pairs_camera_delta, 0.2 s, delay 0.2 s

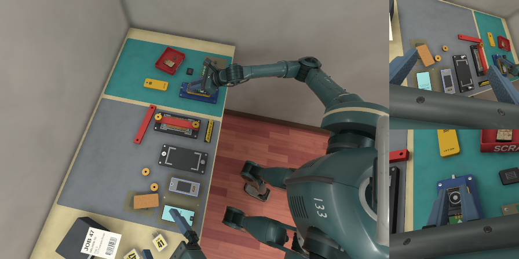R -7 -199 910, -76 7 64, 21 -91 35, 19. L -79 247 475, -52 -39 76, 55 -83 -6, 110. Base. Camera 841, 2 -35 -94

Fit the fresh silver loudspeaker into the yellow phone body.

R: position x=+0 y=+3 z=+7 rotation rx=-0.4 ry=-0.2 rz=+0.1 grip=-19 | L: position x=+0 y=+0 z=+0 | base forward=+0 left=+0 turn_left=+0.0
